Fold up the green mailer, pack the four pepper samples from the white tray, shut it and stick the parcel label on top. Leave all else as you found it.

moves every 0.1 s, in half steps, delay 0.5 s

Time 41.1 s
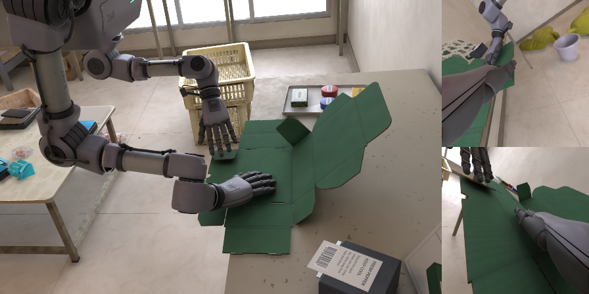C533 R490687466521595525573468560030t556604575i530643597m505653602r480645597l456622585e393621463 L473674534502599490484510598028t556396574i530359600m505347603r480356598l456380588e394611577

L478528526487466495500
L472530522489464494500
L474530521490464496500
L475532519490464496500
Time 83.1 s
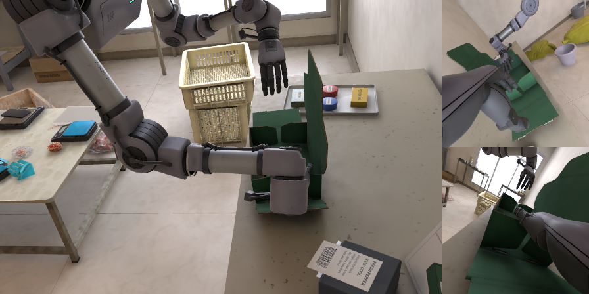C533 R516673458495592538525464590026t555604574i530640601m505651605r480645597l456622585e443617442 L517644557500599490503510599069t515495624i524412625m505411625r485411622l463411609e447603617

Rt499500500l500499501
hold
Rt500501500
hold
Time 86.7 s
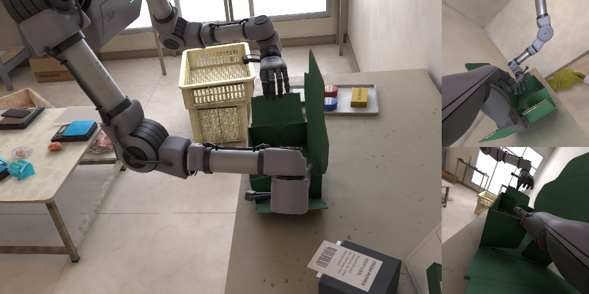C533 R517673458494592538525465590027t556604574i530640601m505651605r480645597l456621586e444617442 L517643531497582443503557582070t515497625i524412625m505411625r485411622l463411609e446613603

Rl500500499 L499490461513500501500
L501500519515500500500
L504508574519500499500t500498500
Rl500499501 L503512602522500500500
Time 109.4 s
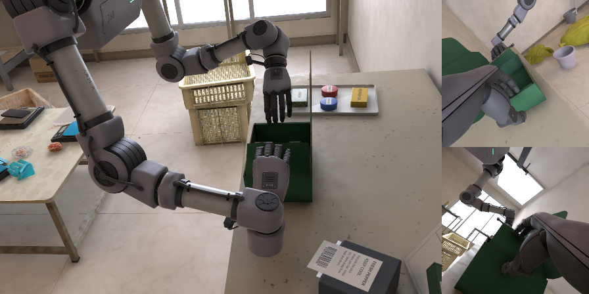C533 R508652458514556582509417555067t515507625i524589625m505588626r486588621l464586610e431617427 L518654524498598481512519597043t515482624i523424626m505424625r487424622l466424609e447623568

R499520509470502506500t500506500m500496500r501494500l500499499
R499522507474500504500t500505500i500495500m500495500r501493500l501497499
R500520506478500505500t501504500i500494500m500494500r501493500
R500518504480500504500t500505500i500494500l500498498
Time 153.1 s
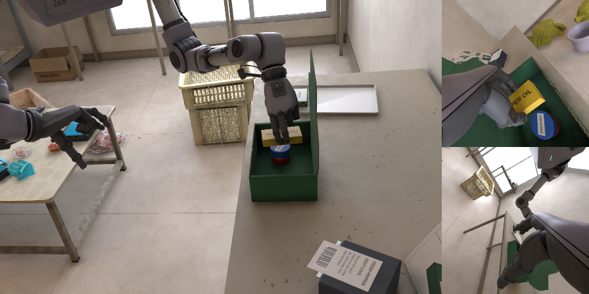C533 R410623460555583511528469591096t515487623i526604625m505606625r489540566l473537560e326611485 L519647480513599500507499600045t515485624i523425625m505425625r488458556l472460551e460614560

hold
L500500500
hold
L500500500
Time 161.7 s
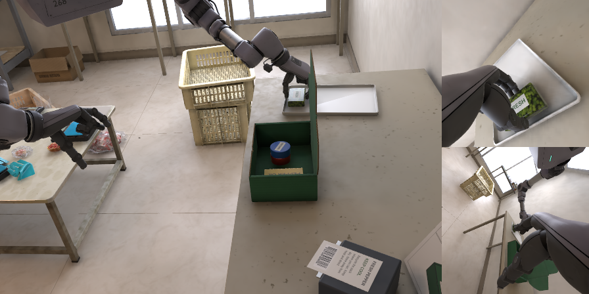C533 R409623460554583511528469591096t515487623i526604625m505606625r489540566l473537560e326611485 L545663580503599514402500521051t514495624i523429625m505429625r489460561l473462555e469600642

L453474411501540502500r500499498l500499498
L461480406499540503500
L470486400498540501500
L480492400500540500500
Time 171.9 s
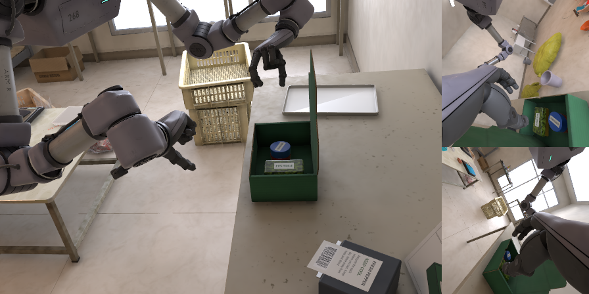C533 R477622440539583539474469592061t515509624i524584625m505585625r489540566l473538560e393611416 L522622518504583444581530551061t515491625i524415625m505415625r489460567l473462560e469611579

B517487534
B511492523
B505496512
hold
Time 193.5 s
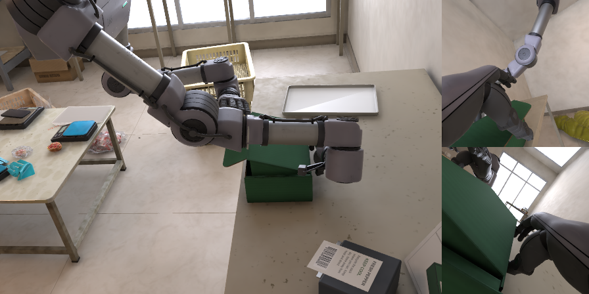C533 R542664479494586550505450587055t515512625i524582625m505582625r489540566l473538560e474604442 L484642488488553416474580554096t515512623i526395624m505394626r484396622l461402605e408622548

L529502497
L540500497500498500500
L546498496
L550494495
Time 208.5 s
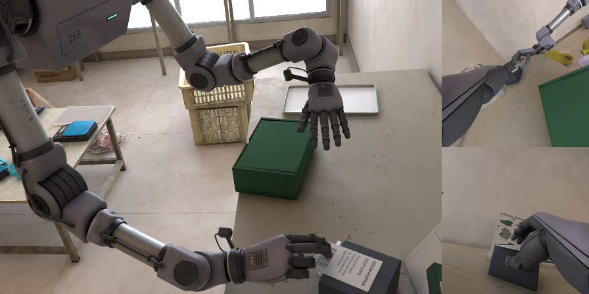C533 R526657392588544516547418466036t515521624i523573625m505573625r489540566l473538560e404622415 L540643468495596472509528596028t556396574i530360601m505346602r480355597l456380588e474617532

Ri500495500m500496500
Rt500503500i500495500m500496500
Rt500503500i500495500m500496500
Rt500503500i500495500m500496500
Rt500504500i500495500m500496500
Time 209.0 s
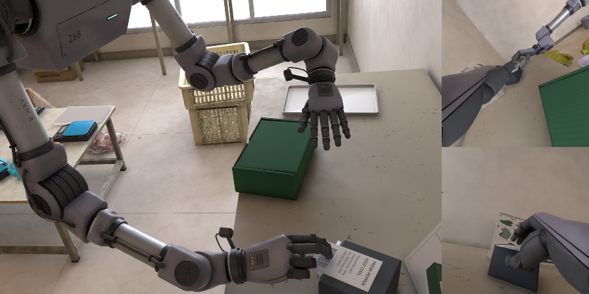C533 R526657393588544516547418466029t515525624i522569625m505570625r489540566l473538560e404622415 L540643468495596472509528596028t556396574i530360601m505346602r480355597l456380588e474617532

Ri500495500m500496500
Rt499504500i500495500m500496500
Rt499504500i500495500m500495500
Rt500504500i499495500m500498500
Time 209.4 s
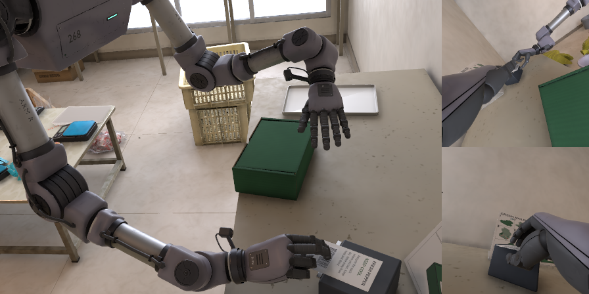C533 R526657393588544516547418466021t516528624i522563625m505565625r489540566l473538560e404622415 L540643468495596472509528596028t556396574i530360601m505346602r480355597l456380588e474617532

Rt500504500i499494500m500501500
Rt500504500 Ll500498498
Rt500504500
Rt500504500
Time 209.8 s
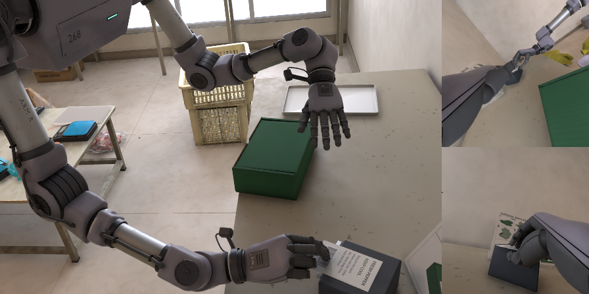C533 R526657393588544516547418466011t515533624i521557626m505561625r489540566l473538560e404622415 L540643468495596472509528596028t556396574i530360601m505346602r480355597l456380588e474617532

Rt500505500
Rt500503499i500496499m500498500r500500499l500500499 Ll500500499
Rt501508497i499493497m500495498r500500497l500500498
Rt502513495i499490496m500493497l500500497
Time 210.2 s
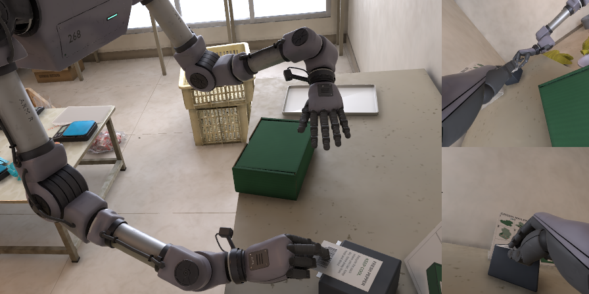C533 R526657393588544516547418466005t515538625i521553626m505562625r489540566l473538560e404622415 L540643468495596472509528596028t556396574i530360601m505346602r480355597l456378586e474617532

R500498500t502513495r500500497 Li500497496l500500499
R502484499i499490496m500494497r500500497l500500498 Ll500500499
R506466498m500495498r500500497l500500498
R507452495i499489496m500498500r500500497l500500498 Ll499497496
R508448494i499490496m500498500r500500497l500500498
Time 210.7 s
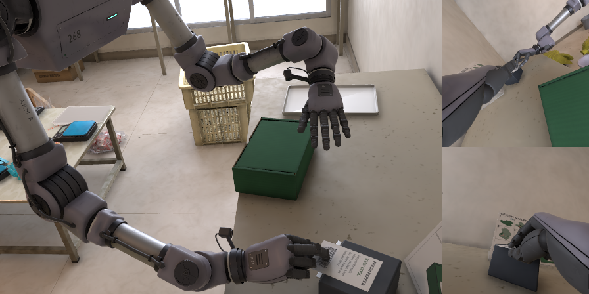C533 R526657393589544516546418466002t515539624i521552626m505561625r489540565l473538559e404622415 L540643468495596472509528596028t556396574i530360601m505346602r480355597l456380588e474617532

R510452494t501509497m500499500l500500498
R513452490t501505498i499493497r500501497l500501498
R515452489l500501498
R514448492l500501498
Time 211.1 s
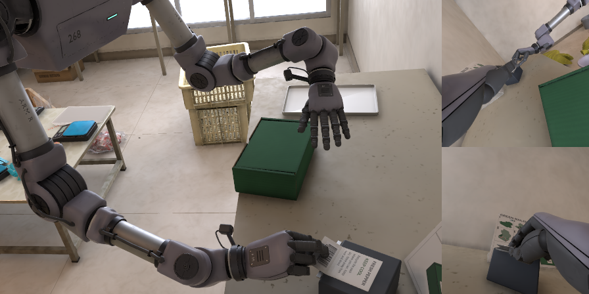C533 R527651392588544516547418466000t515541623i521552626m505556623r489540561l473538555e402622416 L540643468495596472509528596028t556396574i530360601m505346602r480355597l457382590e474617532

R508438508502496499500r500501499
R501432528504488498500
R495458552507480497500i499494498r500502499l500501499
R494488570511472495500
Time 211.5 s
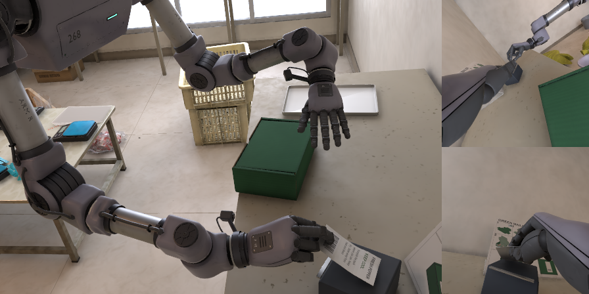C533 R529641390588544516547418466000t515541623i521551625m505556624r488541557l473539553e402622419 L540643468495596472509528596028t556396574i530360601m505346602r480355597l456380589e474617532

R494506580513468495500
R496510584512466493500t502508497i499493497m500497498
R495512582512466493500t502510497i499492497
R495512582513464495500m500497498
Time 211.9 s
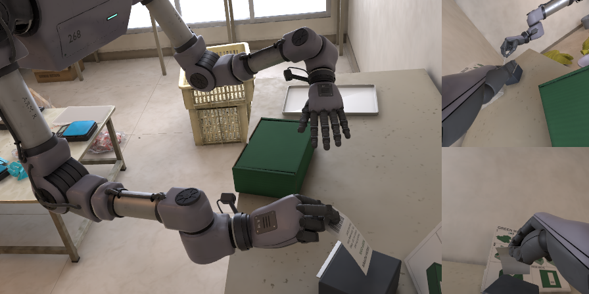C533 R530629394588543522548418468000t515541623i521550625m505556624r488542556l473539552e403623424 L540643468495596473509528596028t556396574i530360601m505346602r480355597l456380588e474617532

R497510566511470495500
R497508546507478497500i499490497
R499506524504488498500
R499502509502496499500t501506498i499492497m500499499
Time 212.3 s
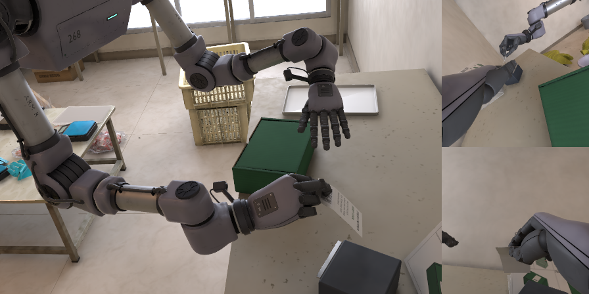C533 R529630411582537544551419472000t515541623i521551625m505556623r488543556l472540551e404623427 L540643468495596473509528596028t556396574i530360601m505346602r480355597l456380588e474617532

Ri500494498
hold
hold
B497505498
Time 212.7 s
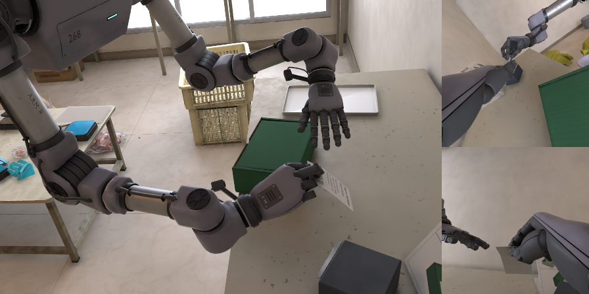C533 R528632424573531561554419476000t515541624i521550625m505555623r488543556l472540551e407622428 L540643468495596473509528596028t556396574i530360601m505346602r480355597l456380588e474617532

B492513494
B486523489
B481532484
B477540481
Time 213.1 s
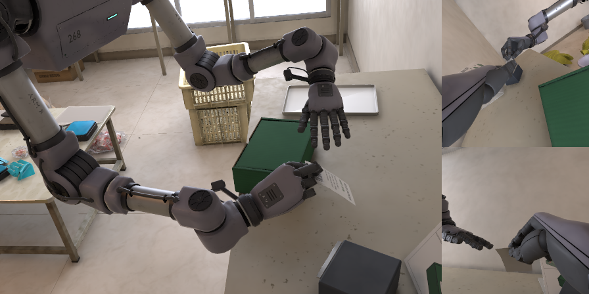C533 R528632424573531561554419476000t514540624i521550625m505556623r488543556l472540551e407622428 L540643468495596472509528596028t556396574i530359601m505346602r480355597l456380588e474617532

B473547477
B469554474
B467558472
B466560471
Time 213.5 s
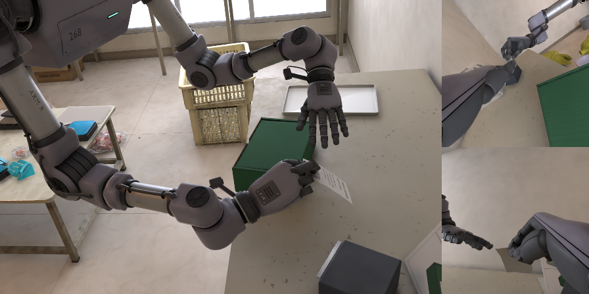C533 R525632430575531559553419475000t514540624i521550625m505556623r488543556l472540551e405622438 L539643474494596473512528595028t556396574i530359601m505346602r480355597l456380588e474617540

B465561470
B465561471
B465560471
B468555473
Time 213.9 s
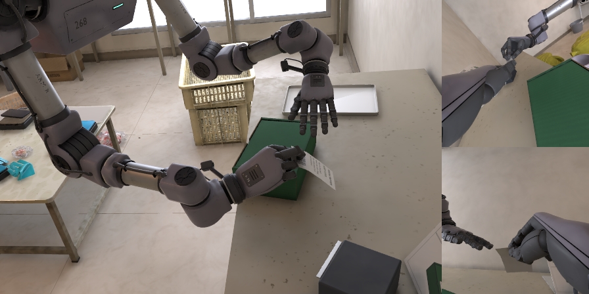C533 R521632444578531554552419471000t514540624i521550625m505556623r488543556l472540551e400622462 L537643487492596473517528594028t556396574i530359600m505346602r480355597l456380588e477617559

B471551475
B475544478
B479536483
B484527487
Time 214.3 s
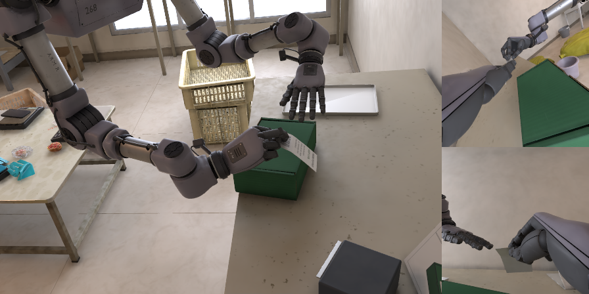C533 R515632464583531547549419467000t514540624i521550625m505556623r488543556l472540551e397622492 L535643505490596474525528593028t556396574i530359600m505346602r480355597l456380588e482617582

B489519491
Ll500500499 B495508496
hold
hold
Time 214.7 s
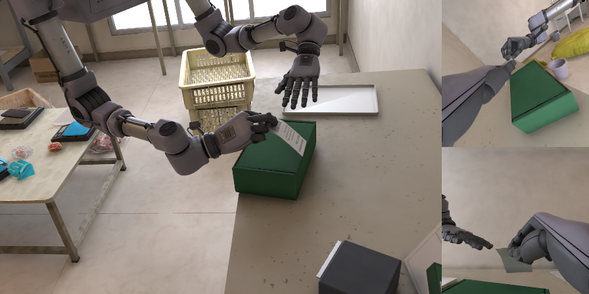C533 R513632480586530542546419464000t514540624i521550625m505556623r488543556l472540551e396622514 L535643520488596475532528591028t556396574i530359600m505346602r480355597l456379588e486617599

Ll499497496
hold
hold
hold
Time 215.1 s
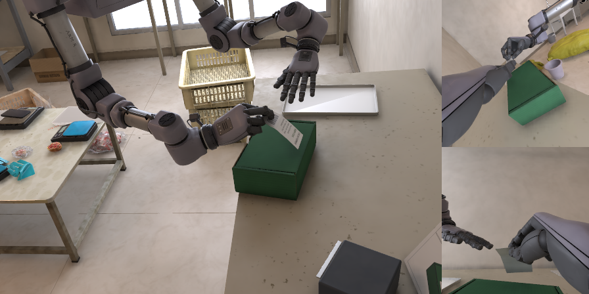C533 R512632485587531540546419463000t514540624i521550625m505556623r488543556l472540551e396622520 L535643524488596475533528590028t556396574i530359600m505346602r480355597l456381589e488617603

R489516511t503507498i500495498m500498499 L494522485
R481532523 L489546472
R480542519 L482558462i500497496
R487542510 L484556461
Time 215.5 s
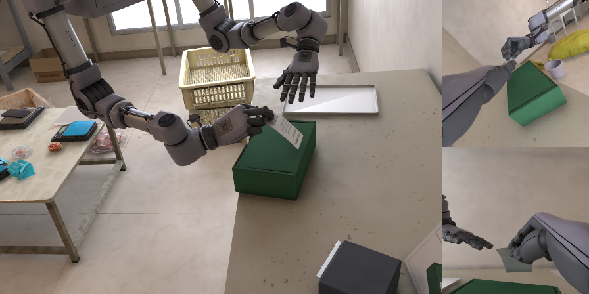C533 R512632485586531540546419463000t514540624i521550625m505556623r488543556l472540551e396622520 L535643524488596475533528590028t556396574i530359600m505346602r480355597l456380589e488617603

R491540504 L487546458
R488538503 L484540455
R484538504 L480536452
R486536503 L482534456
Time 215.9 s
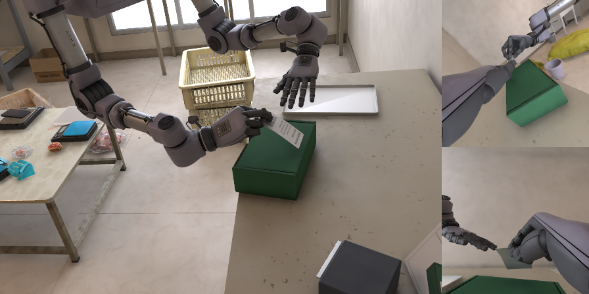C533 R509637488587531540546419463000t515539624i521549625m505555622r488543556l472540551e394623522 L533650519487596475533528590028t556396574i530359600m505346602r480355597l456380588e485618598

R493524503 L490534470
L498536490
L501536502501500497500
Rt501509497m500501501 L502536506i500499498
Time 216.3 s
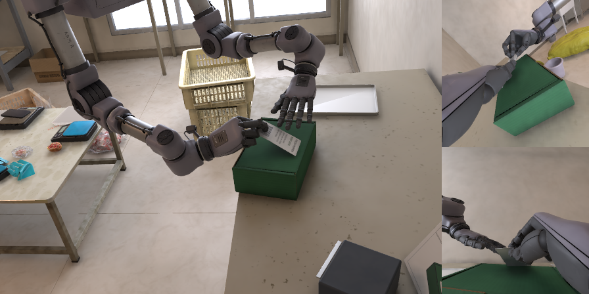C533 R507645489587531540546419463000t515539624i521549625m505555622r488543556l472540551e393623520 L529659510487596475533528590028t556396574i530359600m505346602r480355597l456380588e481617589

Rt502511496 L505534511509500496500i500504504
Rt502509497i500496499m500500501 L506534519517500493500i500502502m500501501r500501501
Rt501504499i500499500m500499499 L506530519i499504505m500504504r500503503
Rt501501500i500501500 L502528516516496498500i499505505m500505506
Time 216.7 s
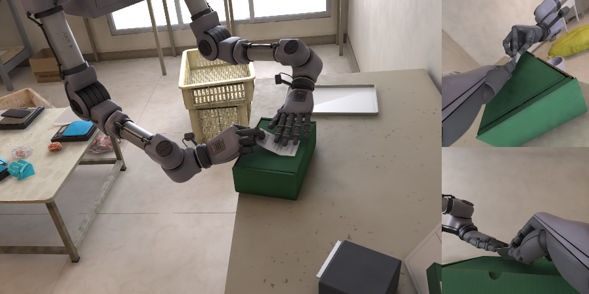C533 R506648489587531540546419463000t515539624i521549625m505554622r488543556l472540551e393623519 L528665506487596475534528590029t556396574i530357598m505346602r480355597l456380588e481616586

Rt501500500m500500499 Li499506506m500505506l500500499
Ri500502501m500502500 Li499506506m500508510r501504506
Rt502502499 Li499507506m500509511r501505507
Rt502500499i501506502m500504500 Lm500510512r501506508l501503503
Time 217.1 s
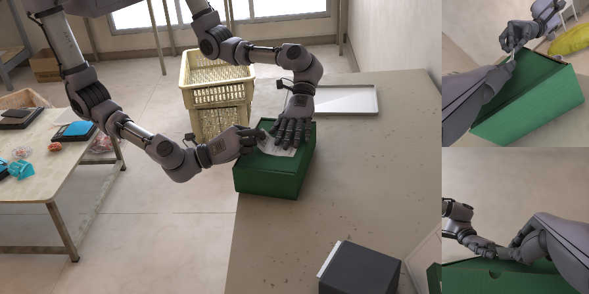C533 R506648489586531540546419463000t514537625i521549625m505555623r488543556l472540551e393623519 L529668507490596475536527589034t556396574i531352591m505342595r479351592l456378585e481616586

Rt502497498i501513502m500508501r500499503l500499502 Li499507506m500511513r501507509l500501499
Rt503493498i501514500m500513502r500497506l500499504 Li499508508m500512514r501508510l501504502
Rt503491499i501515500m500513503r500497506l500499505 Li499507508m500513515r501509510l500500498
Rt503493499i501511499r500498506l500499505 Li499507509m500514516r501509511l500501499
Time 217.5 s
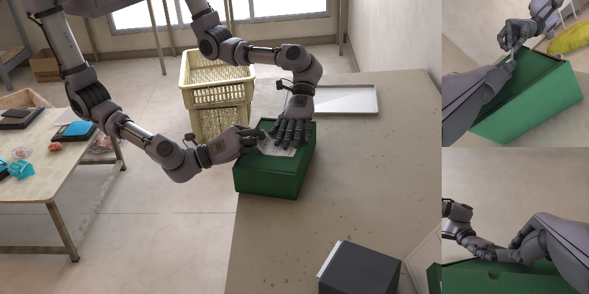C533 R506648489587531540546419463003t513533625i520548625m505555622r488543556l472540551e393623519 L529669507490596475536527589034t556396574i531352591m505341595r479351591l456377585e481616586

Rt503495500i501506499m500503501r500500505l500499504 Li499507509m500514516r501510512l500500498
R496500506t503498500l500499503 Li499508510m500515517r501511513
R489498509t504500500m500498500r500500502 Li499508510m500516517l500500501
R477498514l500500501 Li499509511m500515516r501512513l500500502
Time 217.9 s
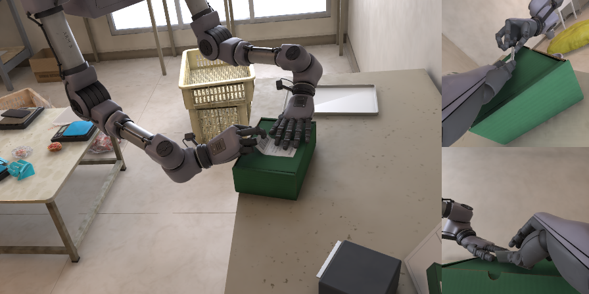C533 R506648489587531540546419463020t513527624i521559627m505566623r488541560l473539554e393623519 L529669507491596474536527589033t556396574i531354591m505341595r479351592l456377585e481617586

R469496515t505503500m500497500 L501526517m500516517l500501503
R465496514t507505500 Li499510511m500516517r501512513
R461498516t509506500 Lm500517518r502514514l500500501
R460496512t510506500 Li499510511m500518518
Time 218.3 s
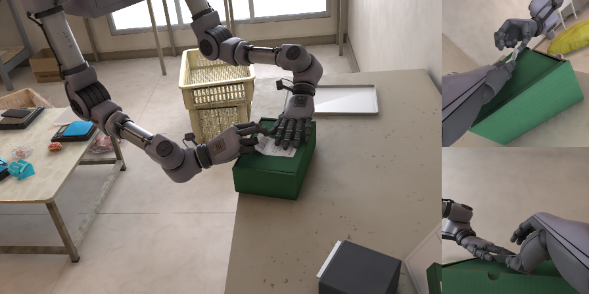C533 R506648489587531540545419463034t513520624i522568626m505571625r489540566l473538559e392623519 L529668507490596474536528589033t556396574i531354592m505342596r479352593l456378583e481617586

R446496505t504504500 Li499510511m500518518r502515514
R444496499t497502501 Lr502515514
R461496499 Li499509510m500518517
Rt497500500 Lm500518517
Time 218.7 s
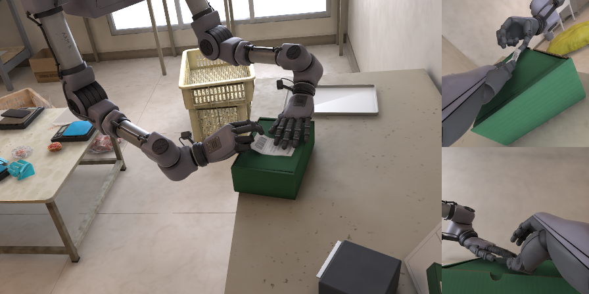C533 R502647491587530539545419463032t510521624i522568626m505568625r489540566l473538559e388624522 L529668508490596473538528588032t556396574i531354593m505343598r480353594l456378585e481617587

Lm500519517
Lm500519517
Lm500520517
Li499509509m500520517r502514513
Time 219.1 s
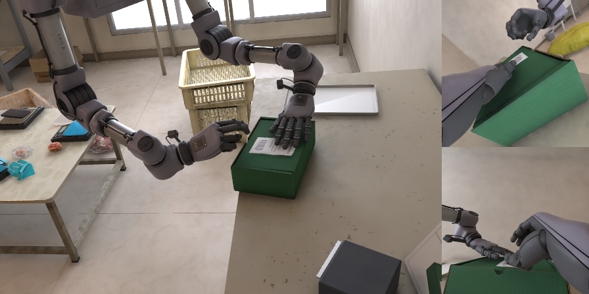C533 R491646491586531540546419463027t516526625i522568626m505568625r489540566l473538559e378624523 L529668507490596472536529588030t556396574i530356596m505345600r480355597l456378585e481616587

R498502505
Lm500520518
Lm500520518
Lr502514513
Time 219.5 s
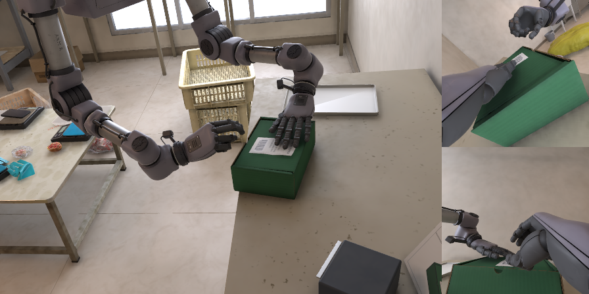C533 R491646491586531540546419463027t515526624i522568626m505568625r489540566l473538559e378624523 L529667507489595472537530588029t556396574i530357597m505346601r480355597l456378585e481616587

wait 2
R488490492495492509500t500496500i500503500m500503501 L501516513519494499500i499508508
R477480481491486519500t500493500i501507500m500507501 L501498508515496500500
R472474475488482522500t500490500i501510500m500510500 L499484503512496504500
R472474475488482524500t500489500i501511500m500511500 L494476500508498503500i499505504m500516513r501510509
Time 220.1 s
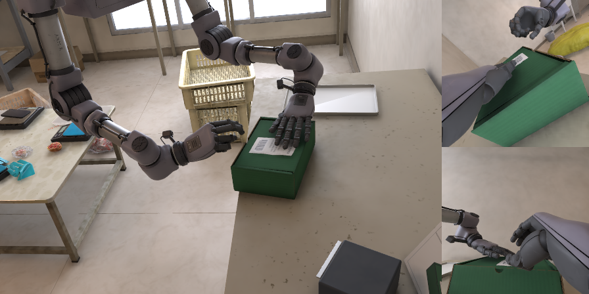C533 R491646492587531540546419463027t515526624i522568626m505568625r489540566l473538559e378624524 L529667507489595472537530588029t556396574i530357597m505346601r480356598l456378585e481616587

R475472476487482525500t500489500i501511500m500511500 L476476510507506501500i500497497m500515511r500504504
R476472473486482523500t500489500i501511500m500511500 L455482516506516500500i501493493m500509507r500499499
R473474472486482523500t500489500i501511500m500511500 L445496518504522500500i501493493m500502502r499491492
R474476474488482524500t500488500i501511500m500511500 L451512518503522501500i501495495m500497498r499491491
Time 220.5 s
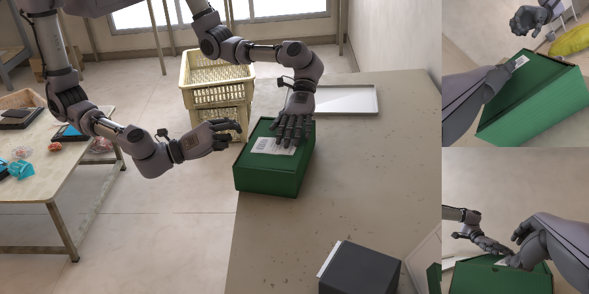C533 R486642488578543546559423473043t515518624i523576626m505576625r489540566l473538559e374624520 L529664507488595473535530589020t556396574i529365605m505357612r481366607l456378585e482617587

R481480480491486519500t500489500i501510500m500510500 L472528511503514501500m500496497r499491491
R488488486493490514500 L489536505m500494496r499494494
R492494492 L496542502m500497497
R495498498499498503500 L498542501m500499499
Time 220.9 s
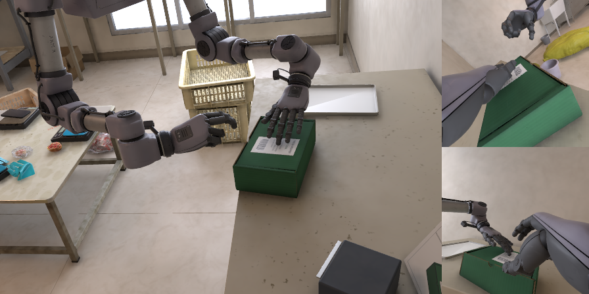C533 R480637483562560550574433489070t515505625i524590626m505590626r489540566l473538559e372622512 L520661510485596476545528585019t556396574i530359599m505365619r481363606l456378585e477618587

L498510501m500503503
L496476502506500498500m500504504r500500499
L497454499r500501501
L502446506m500500499
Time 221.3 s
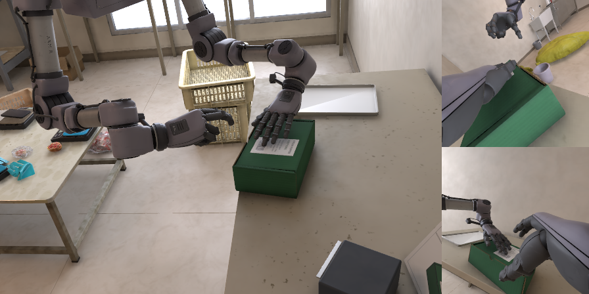C533 R478635480554567550579439496087t515496625i525598626m505598626r489540566l473538559e371621506 L518666511483596476548529582028t556396574i530357597m505350606r480355598l456378585e476618588

L513456531496496502500m500497496
L523474562489492505500m500496496
L527486582485490506500
L529486586483490507500
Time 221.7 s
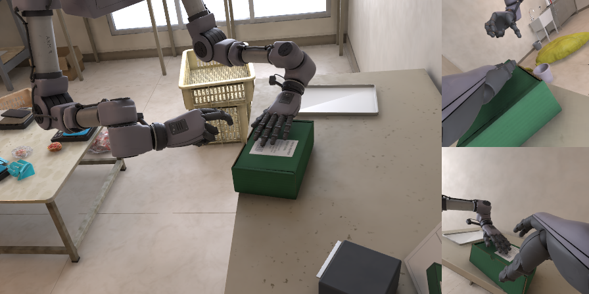C533 R477635480554568551580440496088t515495625i525598626m505598626r489540566l473538559e371621506 L518662511484596477549528583027t556396574i530356597m505351606r480355597l456378585e476619588

L530484583483490507500
L528486577485490506500
L522490564487492505500
L515494546491494504500
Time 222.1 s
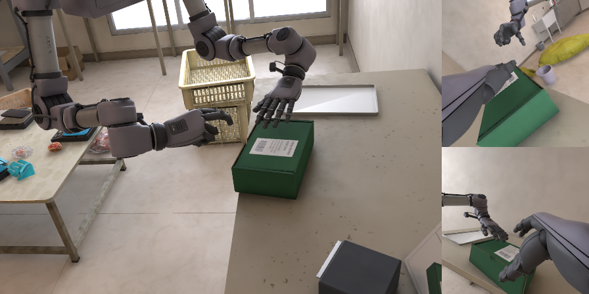C533 R477635480554567551580440496088t515495625i525598626m505598626r489540566l473538559e371621506 L522656523483593469543536583029t556396574i530356597m505346602r480355598l456378585e478620601

L510496524494496502500
hold
hold
hold
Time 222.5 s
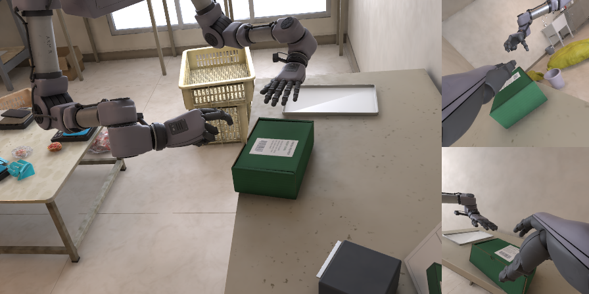C533 R477635480554567551580440496088t515495625i525598626m505598626r489540566l473538559e371621506 L527653537481589459537545581029t556396574i530357597m505346602r480355598l456378585e484617624

hold
hold
R502500499
hold
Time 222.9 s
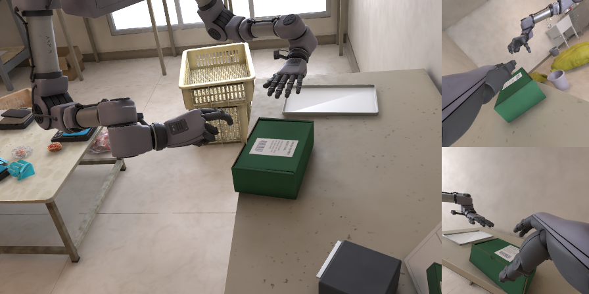C533 R477635480554567551580440496088t515495625i525598626m505598626r489540566l473538559e371621507 L528652539481588457535547581029t556396574i530357597m505346602r480355598l456378585e486616628

hold
hold
hold
hold
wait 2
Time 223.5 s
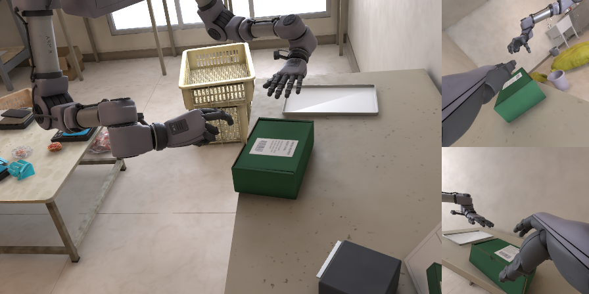C533 R478635480554567551580440496088t515495625i525598626m505598626r489540566l473538559e371621506 L528652539481588457535547581029t556396574i530357597m505346602r480355598l456378585e486616628

hold
hold
hold
hold
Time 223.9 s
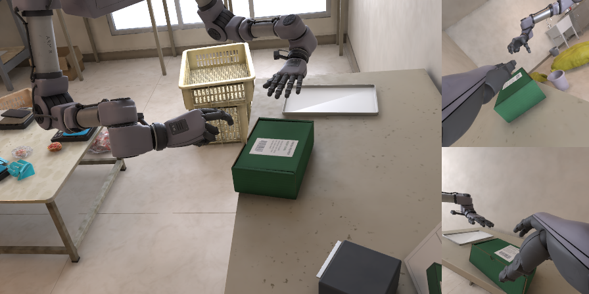C533 R478635480554567551580440496088t515495625i525598626m505598626r489540566l473538559e371621506 L528652539481588457535547581029t556396574i530357597m505346602r480355598l456378585e486616628

hold
hold
hold
hold
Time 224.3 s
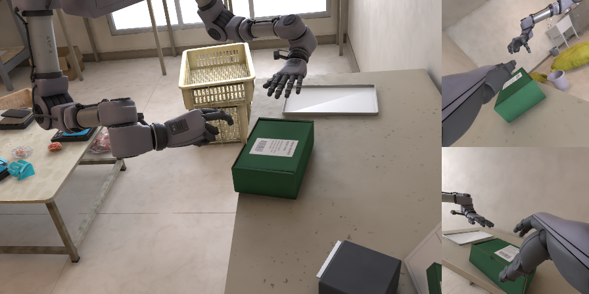C533 R478635480554567551580440496088t515495625i525598626m505598626r489540566l473538559e371621506 L528652539481588457535547581029t556396574i530357597m505346602r480355598l456378585e486616628

done
